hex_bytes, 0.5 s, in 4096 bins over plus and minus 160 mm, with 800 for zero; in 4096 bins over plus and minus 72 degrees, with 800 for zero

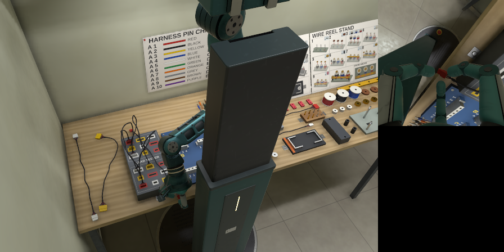R -22 1107 625, 1 100 -1, -39 1 92, 27, tips 0 -21 137, 19 11 136, -19 11 137. Base. Camera 1924, 1 75 67, 100 -2 0

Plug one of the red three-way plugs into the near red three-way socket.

80A8007D7A2D810847D14800800800800800800800800800800800800
